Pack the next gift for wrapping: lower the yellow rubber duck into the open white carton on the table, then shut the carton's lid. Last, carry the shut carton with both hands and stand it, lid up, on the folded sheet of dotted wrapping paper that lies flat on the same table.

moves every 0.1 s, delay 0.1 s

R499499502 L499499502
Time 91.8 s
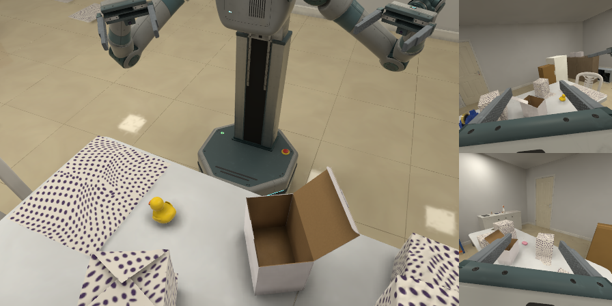C545 R434607464526518405404514476128e396669563 L597602460427508432432503574128e664665552

R499501502 L500501502
R500506502e500507500 L500505502e500506499
R500513501e501514500 L500512501e500513499
R500521501e501522500 L499520501e500521499
R499528501e502528502 L499527501e499527501
R499531501e502531503 L499531501e498531502
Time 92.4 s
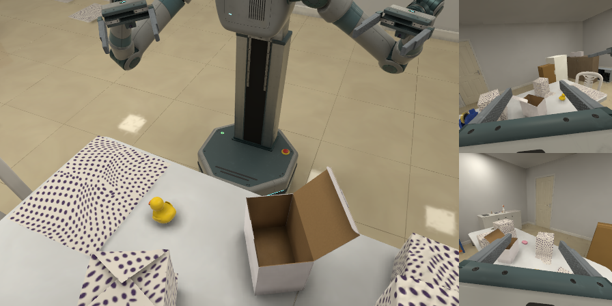C545 R434611464526518405404514476128e396675564 L597607460427508432432503574128e664671552

R499530502e501531502 L500530502e499530502
R500529502e501530501 L500530502e499530501
R500528502e500529501 L500528502e500529500
R500526501e500528499 L499527501e501527499
R499526501e500527499 L499526501e501526499
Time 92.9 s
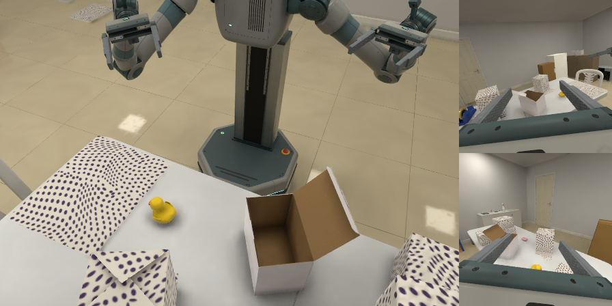C545 R434624464526518405404514476128e397687564 L598620460427508432432503574128e663683553

R499526501e500527499 L499526501e501526499
R499526502e500527500 L500526502e501527499
R500527502e500528500 L500526502e500528499
R500526502e500528500 L500526502e500527499
R500527501e500528500 L499526501e500527499
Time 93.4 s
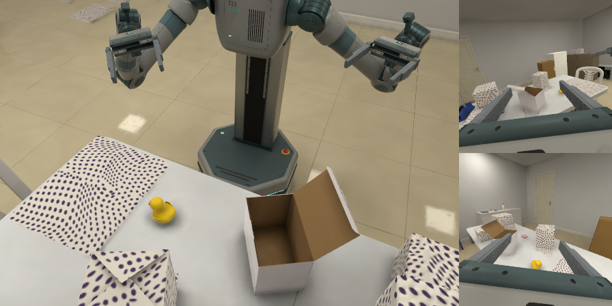C545 R434635464526518405404514476128e397698564 L597631460427508432432503574128e663694553

R499526501e500527500 L499526501e501526499
R499524501e499526498 L499524501e502525498
R499519501e498522495 L500519502e504521496
R500512502e498515496 L500512502e503514496
hold
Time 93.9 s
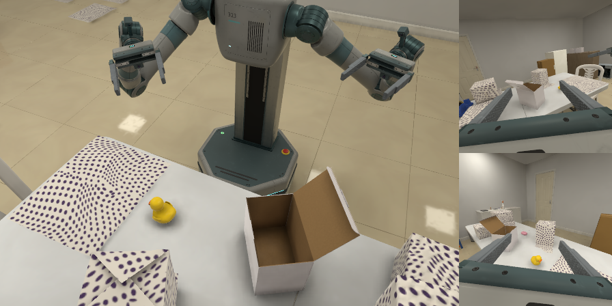C545 R434645464526518405404514476128e396708563 L597641460427508432432503574128e664704552

hold
hold
R499500501
hold
hold
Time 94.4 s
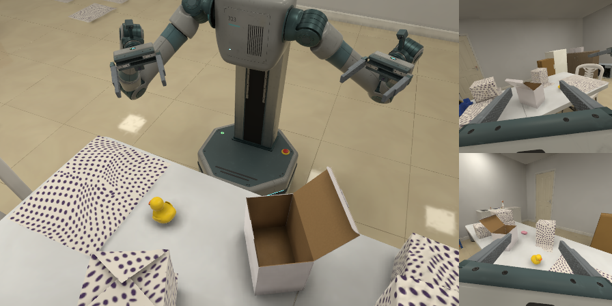C545 R434646464526518405404514476128e396708563 L597641460427508432432503574128e664705552

L487509496500500500460
L473519490500500499460
L458531483500501499460
L449537479500501498469
L444539477500501497500
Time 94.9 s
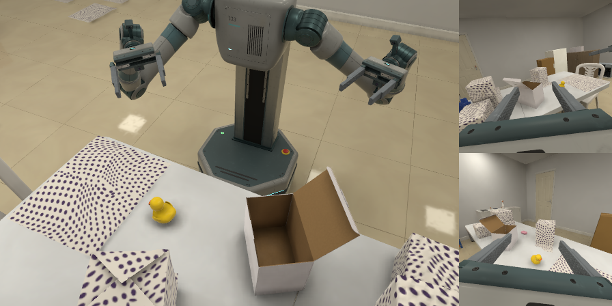C545 R434646464526518405404514476128e396708563 L589648456427509433433503574073e662707550

L441539477500501496500
L440538477500502495500
L438537478501502495500
L437535477501503493500
L436533477502503492500
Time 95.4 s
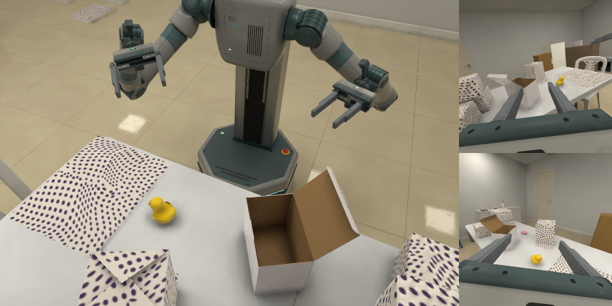C545 R434646464526518405404514476128e396708563 L568662447426513434434506575067e660708541

L435531477502504490500
L434529477502504489500
L433527477502505487500
L432524478502505486500
L432522478502506484500
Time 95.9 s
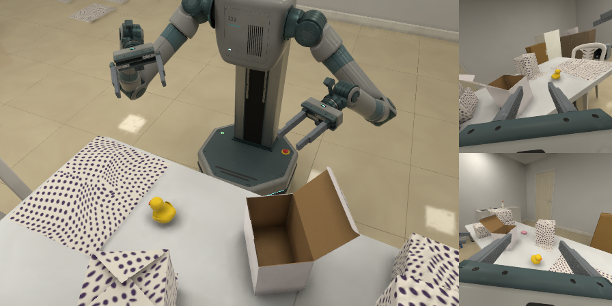C545 R434646464526518405404514476128e396708563 L539677436425525439440513579067e646708511

L431520479503506483500
L431518480503507481500
L430516481503508480500
L430514482503509479500
L431513483504509478500
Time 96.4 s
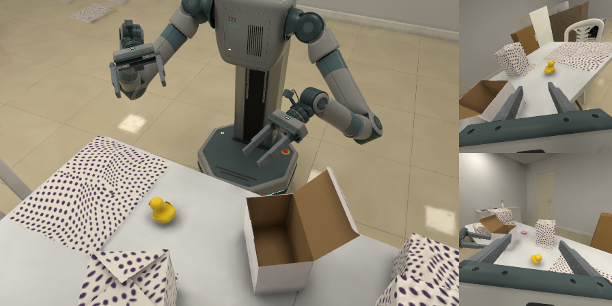C545 R434646464526518405404514476128e396708563 L511685427428545447452523585067e620705484

L431512484504509477500
L432510485504509476500
L435509486504509476500
L438508488504509476500
L441507489504509476500
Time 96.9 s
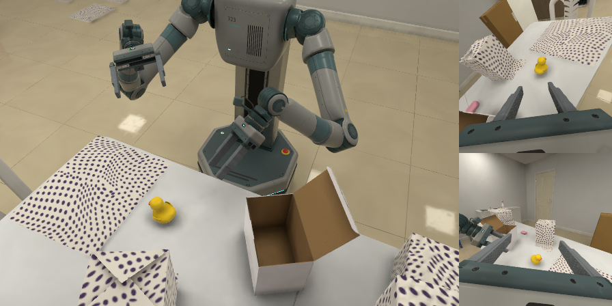C545 R434646464526518405404514476128e396708563 L484690420440569459472530591067e587691466

L442506490504509476500
L444506491503509476500
L446505492503509477500
L450505493503509478500
L455504493503508480500
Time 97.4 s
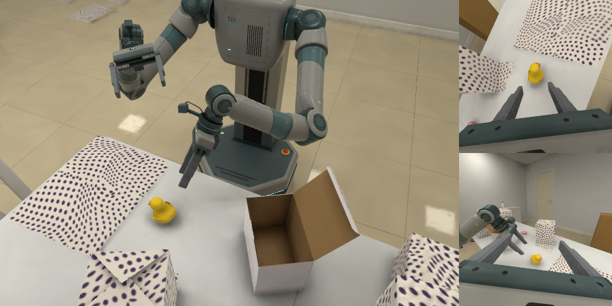C545 R434646464526518405404514476128e396708563 L461694415462587470494531595067e555672460

L464502495502506484500
L474501497501505488500
L486500499501503493500
hold
L499498500500500499500
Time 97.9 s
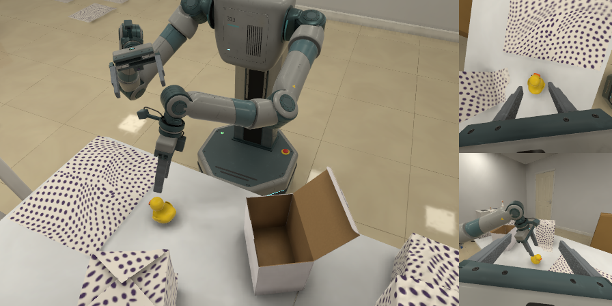C545 R433646464526518405404514476128e396708563 L448696414477594475507527596067e537660463

hold
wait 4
L502499501
hold
hold
hold
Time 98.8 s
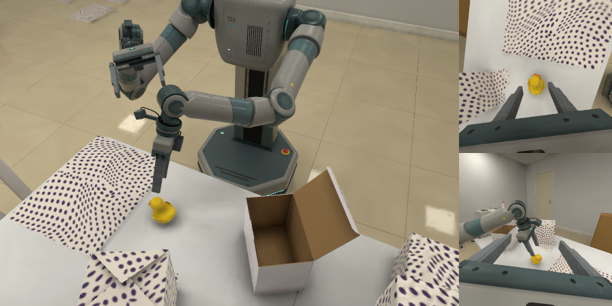C545 R433646464526518405404514476128e396708563 L448695414478594475507527596067e537660463

L502499500499505499500e497501501
L501500500497510497500
L501501499496516495500
L500503499494519494500
L500503499494521493500
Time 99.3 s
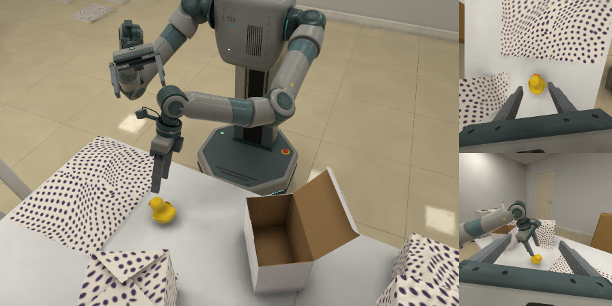C545 R433646464526518405404514476128e396708563 L448696413478594474522530593067e536660463

L501503499494522493500
L500502499494522493500
L500505498495520494500
L497518495496514496500
L494533490498508498500
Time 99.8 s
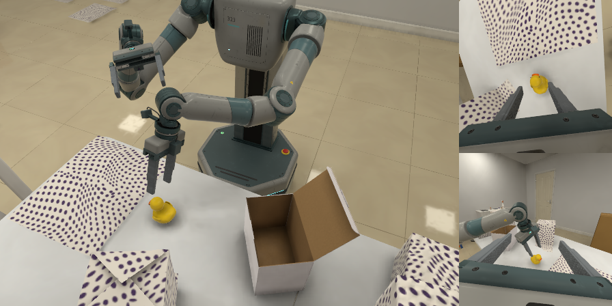C545 R433646464526518405404514476128e396708563 L447699412480594473550534580067e536658462

L492541489
L493539489
L494531492
L496524494
L498514496
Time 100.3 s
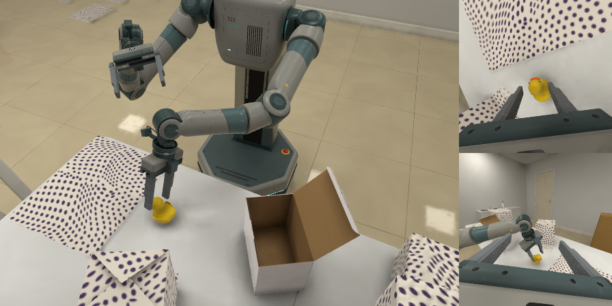C545 R433646464526518405404514476128e396708563 L444713408480594473552533578067e533663465

hold
hold
hold
hold
L501499501500500500460
hold
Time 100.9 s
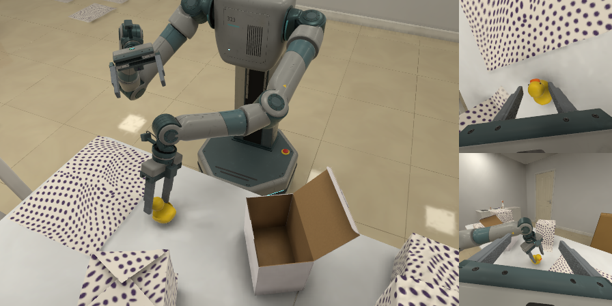C545 R433646464526518405404514476128e396708563 L444715407480594473552534578059e532664465

hold
hold
L502491500e495499502
L502478500
L509464496500498500500
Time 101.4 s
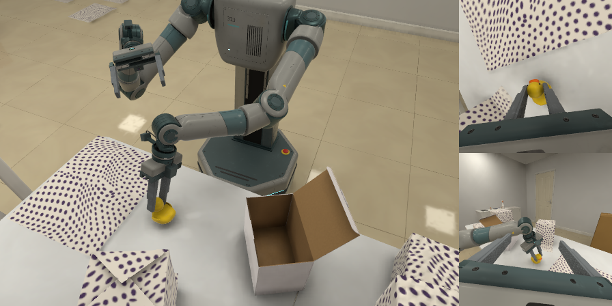C545 R433646464526518405404514476128e396708563 L444713407480594473552533578039e532663466

L521457490500495500500
L535455483500492500500
L546458477500490500500
L552460473500488500500
L555461472501487499500
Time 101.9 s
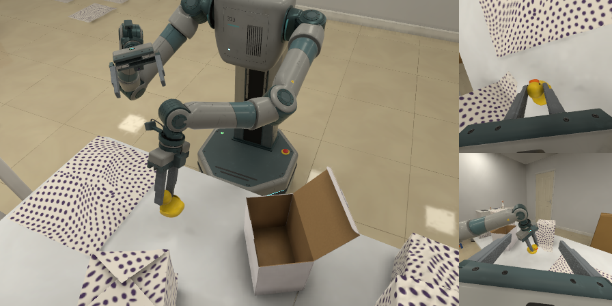C545 R434646464526518405404514476128e396708563 L454698401482594471545534582039e537657462

L556461471501487499500
R501499501 L556461471500487500500
L556462472500486500500e523481492
L557463472500486500500
L557464472501485499500
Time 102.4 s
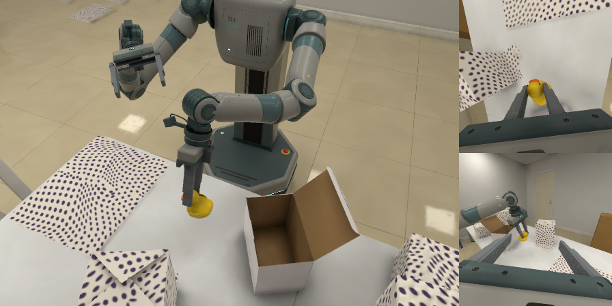C545 R434646464526518405404514476128e396708563 L479682388488594469528533590039e551647456

L559466471500485499500
L560470471500485499500
L562474471500485500500
L564479471500485500500
L565484471500485500500
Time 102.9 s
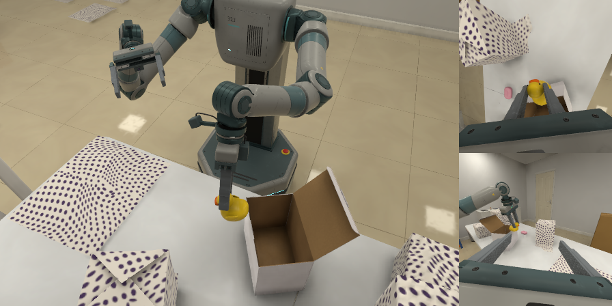C545 R434646464526518405404514476128e396708563 L503670376495595468508532594039e561638454

L564489473500486500500
L561494475500487499500
L552497479500490499500
L541499484500492499500
L528499489500495500500
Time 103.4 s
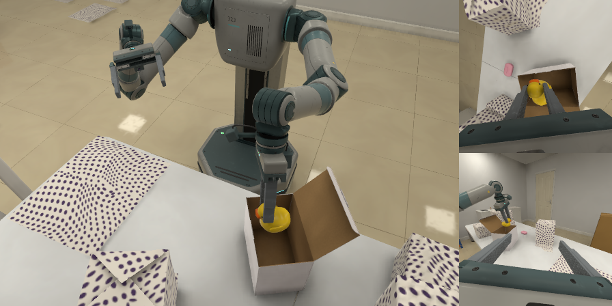C545 R434646464526518405404514476128e396708563 L524668367501595469493531595039e568634454

L516499495
hold
hold
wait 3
L500499503
L499499503
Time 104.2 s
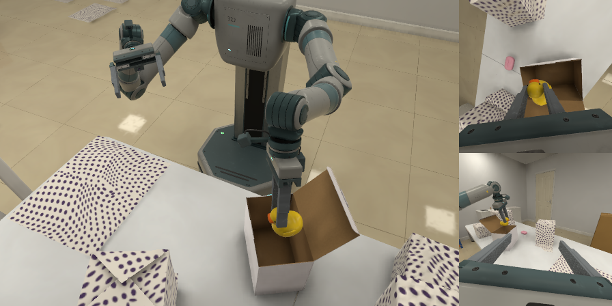C545 R434646464526518405404514476128e396708563 L529668364502595469490531594039e570633454

hold
hold
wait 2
L500504501499505499500e497506499
L499510500499509498500e498510499
L499525499500510498500e501519500
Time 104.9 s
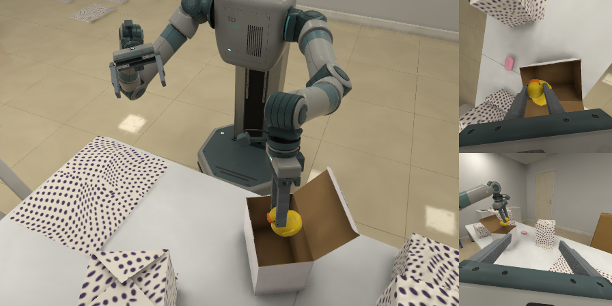C545 R434646464526518405404514476128e396708563 L529669364501595468493532595039e571635454

L499538499500508499500e503526498
L500550499
L500556500
L501559501
L500559502
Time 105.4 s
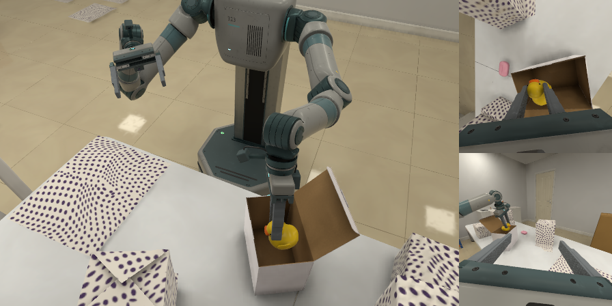C545 R434646464526518405404514476128e396708563 L528686364500595468501532595039e574647453

L500557502
L501552501
L501543501
L501534501
L500525502
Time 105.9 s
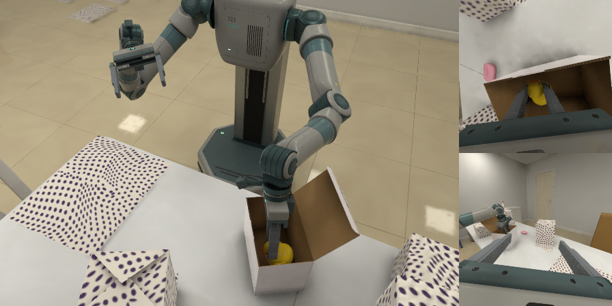C545 R434646464526518405404514476128e396708563 L528708364500595468501532595039e576659454

L500520502
L500512502
hold
hold
hold
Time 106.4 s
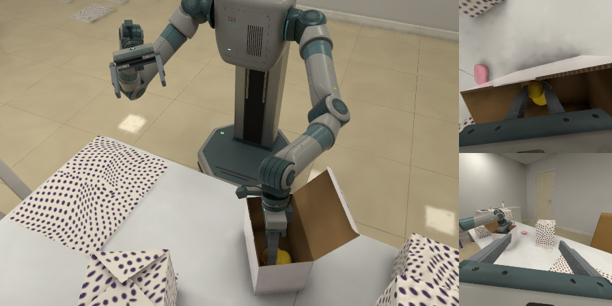C545 R434646464526518405404514476128e396708563 L528714364500595468501532595039e577661455

R500499501500500500460 L501500501500500500516
R500499501500500500460
R501499501500500500460
R501499501500500500460 L500500501
R501499501500500500460
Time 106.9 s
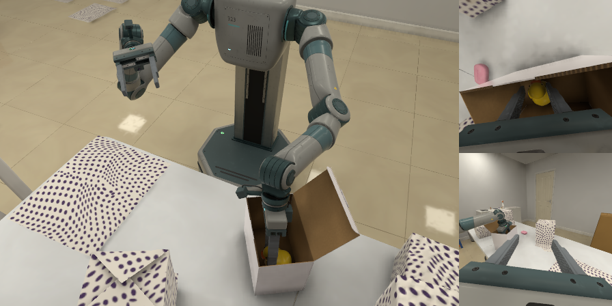C545 R434646464526518405404514476088e396708563 L528714364500595468501532595055e577661455

R500499501500500500460
R500499501500500500460
R500499501500500500463
hold
hold
